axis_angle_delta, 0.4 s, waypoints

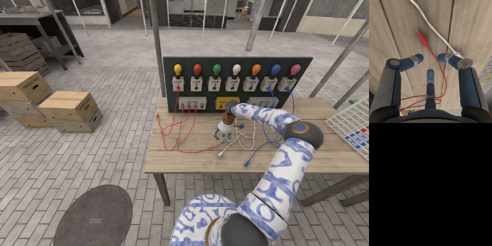R 573 -87 66, 0 2 -100, -85 53 1, 35, tips 0 -25 147, 22 12 146, -22 13 146. Base. Head 0 46. Camera 21 151 774, 70 0 -72, 0 -100 0

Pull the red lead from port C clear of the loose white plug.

position: -0.5 -0.2 -4.8; rotation: 0.00 0.03 1.00 3.2; gripper: 2.3; thumb: 0.0 0.7 -0.3; index: -0.9 -0.4 -0.3; middle: 0.8 -0.5 -0.3
base: 0.0 0.0 0.0
head: -0.1 0.0
